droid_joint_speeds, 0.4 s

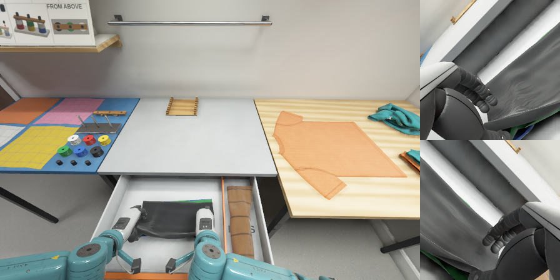R joints 25 10 -75 108 -28 -90 74, 363 21 692, 14 0 -99, 99 -1 14, 39, tips 15 20 124, 21 74 125, 4 74 125. L joints 35 63 -85 129 -18 -66 95, 365 238 692, 15 0 -99, -99 1 -15, 39, tips 15 -20 124, 21 -74 125, 4 -74 125. Torso joints 236. Base. Head 0 45. Camera 179 0 1292, 71 0 -71, 0 -100 0

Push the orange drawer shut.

[-0.01, -0.01, 0.05, 0.04, 0.11, -0.06, -0.06, 0.55, 0.000, 0.000, 0.000, 0.000, 0.000, 0.000, 0.000, 0.000, 0.000, 0.04, 0.02, 0.01, 0.04, 0.18, -0.01, -0.08, 0.55, 0.000, 0.000, 0.000, 0.000, 0.000, 0.000, 0.000, 0.000, 0.000, 0.000, 0.000, 0.000, 0.000, 0.00, 0.00]
